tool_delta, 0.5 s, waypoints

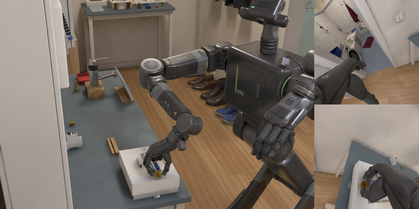R 9 895 1237, 0 100 0, -99 0 12, 27, tips 14 25 124, 24 68 125, 7 68 124, -10 41 60, -22 40 55. L 289 545 863, 0 100 1, 85 0 52, 96, tips 15 12 123, 21 -106 124, 4 -106 125, -13 -107 122, -28 -104 102. Base. Camera 991, 0 45 89, 100 -1 0

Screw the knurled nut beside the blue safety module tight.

R498500499501499364501t501500500i500500500m500501501r500498506l501499505 L501500499 B500500500
